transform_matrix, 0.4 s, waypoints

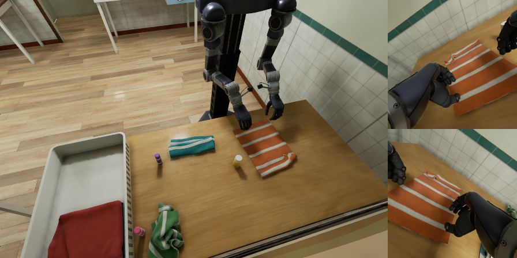R 493 -109 905, 12 18 -98, 98 11 14, 34, tips 15 22 124, 21 71 125, 4 71 125, -13 71 122, -27 74 109. L 471 66 903, 16 -17 -97, -98 -11 -14, 33, tips 15 -23 124, 21 -71 125, 4 -71 125, -12 -71 121, -28 -74 110. Base. Camera 1041 -567 1733, -58 14 -80, 26 97 -1
right matrix: -0.136 0.984 0.118 0.493 0.977 0.114 0.182 -0.109 0.166 0.140 -0.976 0.905; gripper: 0.034; thumb: 0.015 0.022 0.124; index: 0.021 0.071 0.125; middle: 0.004 0.071 0.125; ring: -0.013 0.071 0.122; little: -0.027 0.074 0.109
left matrix: 0.085 -0.983 0.162 0.471 -0.979 -0.112 -0.168 0.066 0.183 -0.144 -0.972 0.903; gripper: 0.033; thumb: 0.015 -0.023 0.124; index: 0.021 -0.071 0.125; middle: 0.004 -0.071 0.125; ring: -0.012 -0.071 0.121; little: -0.028 -0.074 0.110
base: 0.000 0.000 0.000

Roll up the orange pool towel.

right matrix: -0.128 0.992 -0.024 0.489 0.978 0.130 0.166 -0.108 0.167 -0.002 -0.986 0.856; index: 0.021 0.072 0.125
left matrix: 0.125 -0.992 0.026 0.466 -0.976 -0.128 -0.177 0.067 0.178 -0.003 -0.984 0.856; thumb: 0.015 -0.022 0.124
